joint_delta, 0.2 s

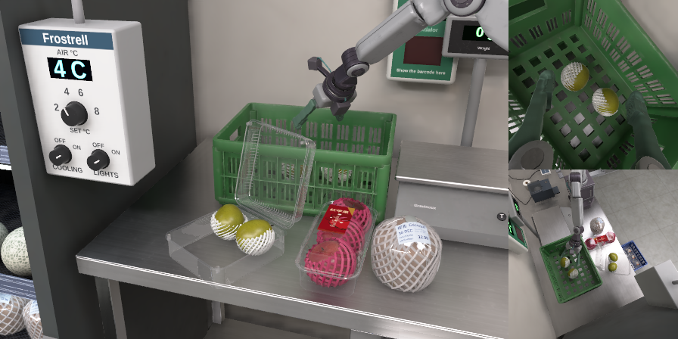R joints 20 55 76 -60 23 -101, 567 -289 197, 42 -51 -75, -75 -66 3, 97. Camera 349 861 598, 29 -86 -42, -95 -31 -1

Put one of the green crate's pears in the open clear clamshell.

R500590374535491370503
